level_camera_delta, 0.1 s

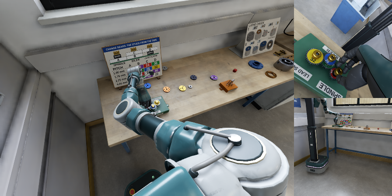R -3 662 424, 4 100 -8, 45 -9 -89, 13, tips 14 30 124, 26 61 126, 3 53 125, -10 43 56, -22 42 51. Base. Head -30 54. Camera 1597, 0 81 58, 100 0 0

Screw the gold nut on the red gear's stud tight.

R500497499500469500514t501492500i499508499m499513499r500499503l500499501 B500500500 E500500
